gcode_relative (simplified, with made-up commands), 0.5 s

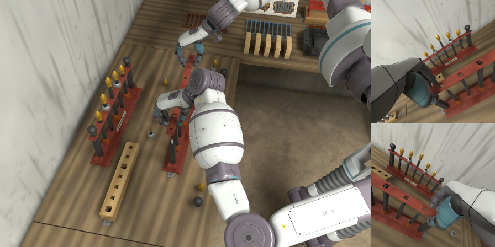R 549 -521 241, 0 1 -100, 94 -34 -1, 21, tips 22 37 153, 34 78 155, 9 79 154. L 659 -217 243, 0 0 -100, -94 34 0, 22, tips 21 -36 153, 34 -77 155, 9 -78 154. Camera 724 554 1172, -9 -63 -77, -99 15 0

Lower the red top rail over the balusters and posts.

T1 G91 G1 X-0.2 Y1.0 Z-35.0 A0.0 B0.0 C0.0 S6.4
T2 G91 G1 X0.0 Y-0.3 Z-35.1 A0.0 B0.0 C0.0 S6.6
